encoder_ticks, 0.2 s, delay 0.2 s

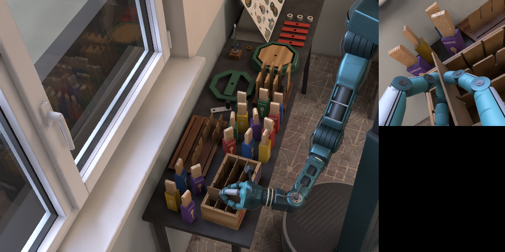R joints -106 30 55 -103 -67 -105, 159 560 123, 83 34 -45, -18 -59 -79, 2, tips 0 -9 151, 10 6 152, -6 3 151. Torso joints 656. Base. Camera -586 1179 1527, 56 -39 -73, -64 -76 -9
844,2384,2674,880,1291,849,2,0,-9,151,10,6,152,-6,3,151,656,0,0,2048

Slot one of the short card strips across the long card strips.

856,2379,2724,992,1316,786,0,0,-9,152,6,3,150,-4,2,150,656,0,0,2048
